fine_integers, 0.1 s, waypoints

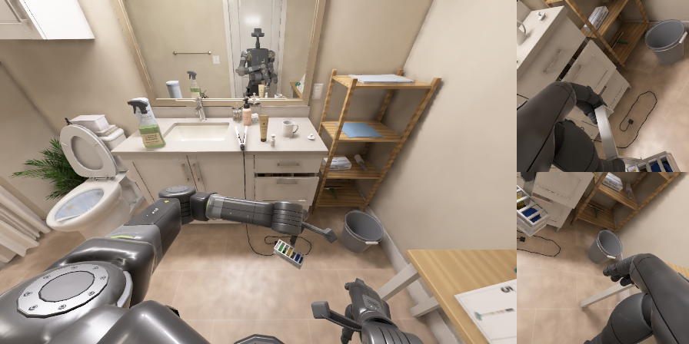R 284 -100 909, 0 0 -100, 100 0 0, 96, tips 15 -12 123, 21 106 124, 4 106 125, -13 107 122, -28 104 102. L 429 84 923, 0 0 -100, -100 0 0, 60, tips 16 -8 124, 24 -89 125, 6 -78 125, -10 -43 56, -22 -42 51. Base. Head 28 38. Camera 70 41 1457, 69 37 -62, 47 -88 0
28392,-9967,90899,22207,22199,-10,9600,1495,-1202,12307,2111,10563,12425,395,10632,12533,-1254,10667,12163,-2815,10435,10223,42931,8413,92293,22195,-22196,53,6025,1574,-842,12438,2369,-8947,12512,635,-7786,12456,-1007,-4326,5563,-2233,-4225,5066,0,0,0,4876,6621

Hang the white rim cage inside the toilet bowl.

28419,-9875,90903,22210,22201,-10,9600,1492,-1200,12307,2112,10562,12425,393,10631,12533,-1256,10666,12164,-2816,10434,10224,42956,8514,92302,22227,-22191,69,4618,1693,-1794,12425,2269,-7747,12512,631,-7792,12479,-1007,-4224,5669,-2122,-4120,5171,422,247,581,4811,6686
